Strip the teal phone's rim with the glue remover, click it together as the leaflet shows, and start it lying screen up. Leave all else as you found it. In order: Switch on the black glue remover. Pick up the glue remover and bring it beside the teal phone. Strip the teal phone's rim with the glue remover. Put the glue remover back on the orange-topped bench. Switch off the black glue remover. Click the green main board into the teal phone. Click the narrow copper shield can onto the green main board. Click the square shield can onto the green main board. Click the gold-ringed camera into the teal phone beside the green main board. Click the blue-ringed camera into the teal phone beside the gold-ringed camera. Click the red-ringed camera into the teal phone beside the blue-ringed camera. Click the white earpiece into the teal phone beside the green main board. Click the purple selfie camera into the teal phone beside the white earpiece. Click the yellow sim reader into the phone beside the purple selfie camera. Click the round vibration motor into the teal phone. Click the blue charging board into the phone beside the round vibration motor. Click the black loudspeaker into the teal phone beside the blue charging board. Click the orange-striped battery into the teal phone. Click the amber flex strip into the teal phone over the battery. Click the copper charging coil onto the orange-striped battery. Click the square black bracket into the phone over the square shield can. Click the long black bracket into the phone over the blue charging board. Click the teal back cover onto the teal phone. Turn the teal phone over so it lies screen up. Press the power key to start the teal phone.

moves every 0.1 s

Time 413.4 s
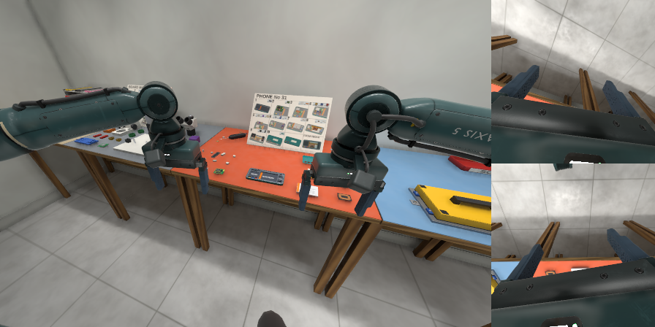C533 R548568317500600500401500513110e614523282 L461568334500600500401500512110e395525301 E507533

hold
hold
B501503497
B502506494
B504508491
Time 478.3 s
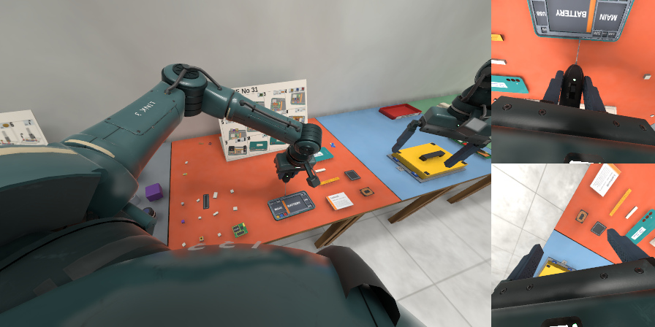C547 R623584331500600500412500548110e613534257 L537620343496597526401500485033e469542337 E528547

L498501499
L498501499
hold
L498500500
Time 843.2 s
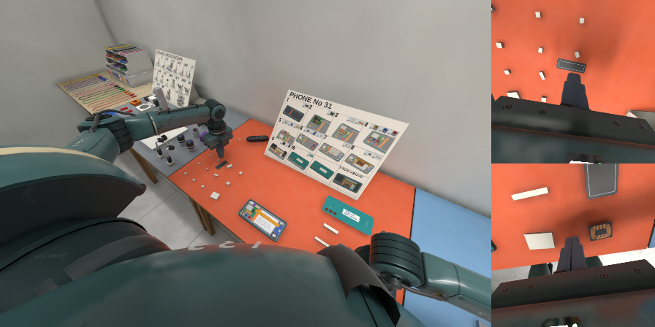C547 R560628273501600501581500441003e621565230 L471624384500600500570500572000e417559333 E528547

R518508483500500500540
R519509481499499501540
R516509484499498501533
R512507489
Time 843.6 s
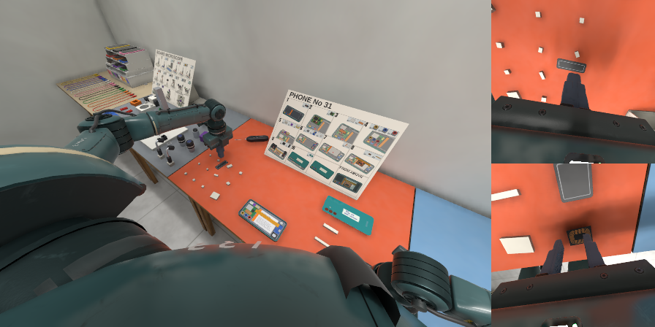C547 R567632266500600500582500442039e624563219 L471624384500600500570500572000e417559333 E528547

R506504495
R502502498
hold
hold
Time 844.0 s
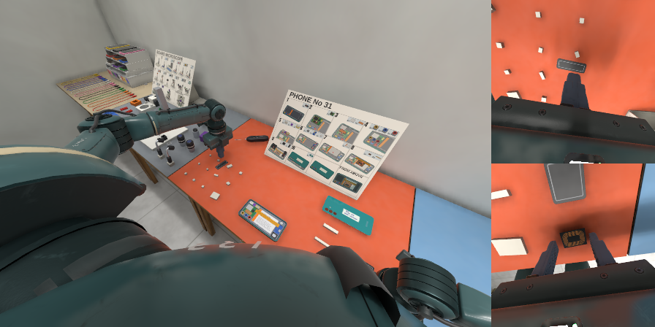C547 R569633264500600500582500443054e624562217 L471624384500600500570500572000e417559333 E528547

R501503500
R501506500
R500509499500501500500
R500510500
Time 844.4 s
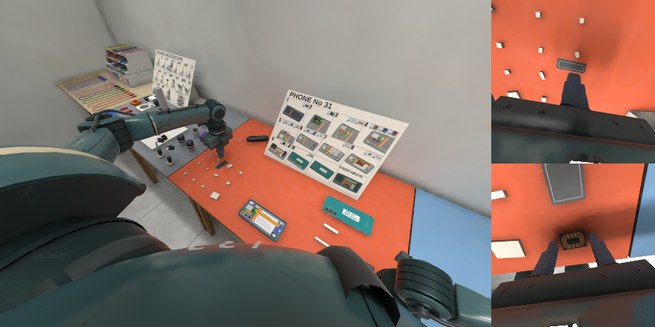C547 R569635264500600500582500442054e624563216 L471624384500600500570500572000e417559333 E528547

R500508500
R500506500
R500504500
R500503500
